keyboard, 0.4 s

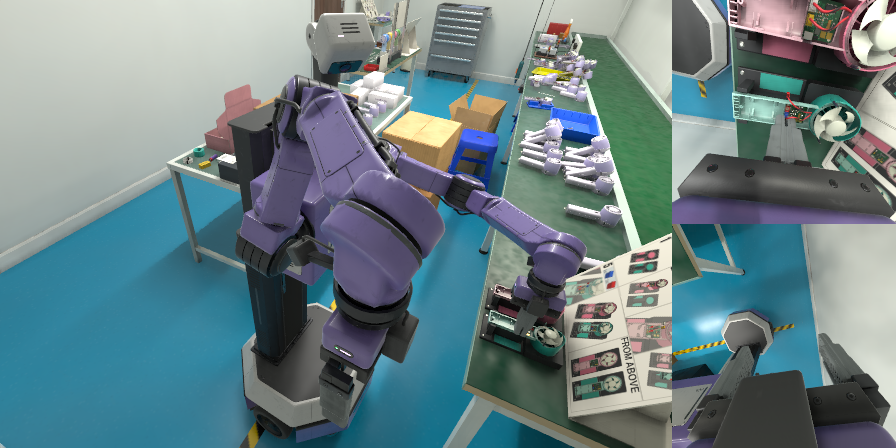R 44 377 210, 0 100 0, -50 0 -87, 94. L 461 663 487, -5 99 -13, 90 -1 -44, 2. Base. Camera 720, 3 61 79, 100 -5 0

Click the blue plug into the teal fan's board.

L> a1 r11 s1 x2
